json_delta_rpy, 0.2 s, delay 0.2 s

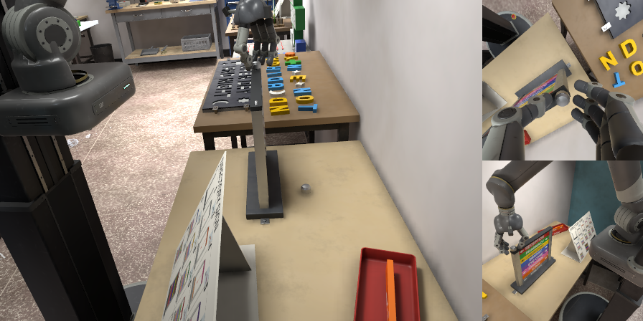R 436 397 344, 0 0 -100, 50 86 0, 38, tips 0 -32 176, 30 29 178, 0 29 178, -30 29 178. Base. Camera 607 -716 623, -19 86 -48, 98 17 -9

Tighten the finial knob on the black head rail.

{"arm": {"position": {"x": 0.0, "y": 0.4, "z": -0.3}, "rotation": {"roll": 0.0, "pitch": 0.4, "yaw": 24.0}}}
